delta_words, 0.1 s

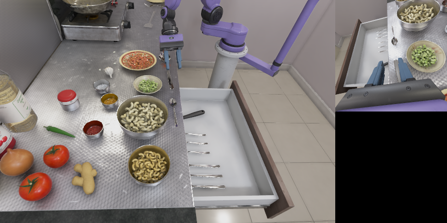R 52 433 660, 15 68 -71, -99 9 -13, 39. Camera 669, 5 73 68, 100 -6 0

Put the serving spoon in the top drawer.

R left 13 down 6 away 47 tipaway 1 ccw 1
